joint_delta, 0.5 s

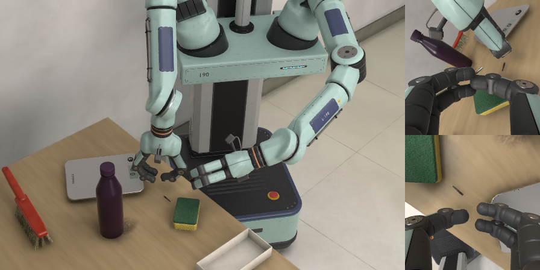R joints 3 41 -18 98 -29 45 95, 591 -392 49, -1 -5 -100, -32 -95 5, 10, tips 0 -17 159, 15 16 160, -15 15 160. L joints 1 92 55 54 -25 46 -54, 684 -316 111, -6 -92 -39, -65 33 -68, 0, tips 0 8 157, 15 -5 159, -15 -5 159. Torso joints 500. Camera 1993 -596 1390, -75 18 -64, 20 98 4

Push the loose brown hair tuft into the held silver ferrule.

R468532498491508491538501t500500500i500500500m500500500 L505581574368521616367500t500497497i500503499m500503498
